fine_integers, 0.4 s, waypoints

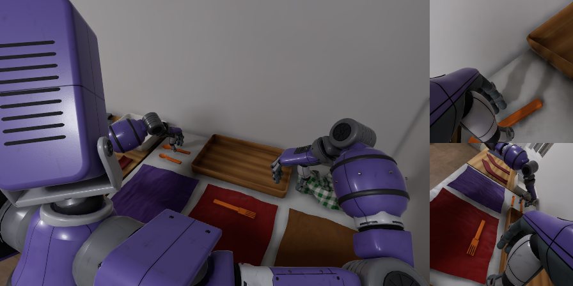R 475 -308 973, 0 0 -100, 17 99 0, 45, tips 15 17 124, 21 76 126, 4 77 125, -12 77 122. L 669 212 808, 3 1 -100, -100 -1 -3, 30, tips 15 -24 124, 21 -69 125, 4 -69 125, -13 -70 122. Base. Camera -10 -309 1468, 71 34 -61, 41 -91 -3
47475,-30762,97333,-2689,-31266,-1,4524,1500,1667,12449,2099,7648,12563,404,7734,12538,-1238,7745,12178,66889,21227,80836,-22147,21932,-269,3045,1482,-2385,12449,2068,-6910,12504,376,-6950,12505,-1265,-6974,12177,0,0,0

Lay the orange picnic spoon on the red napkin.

47476,-30767,97333,-2690,-31266,2,4526,1504,1641,12452,2096,7656,12564,406,7742,12541,-1243,7782,12173,66885,21182,79416,-22116,21949,-272,3042,1468,-2397,12449,2066,-6921,12506,374,-6948,12509,-1263,-6979,12174,-5,-13,-1
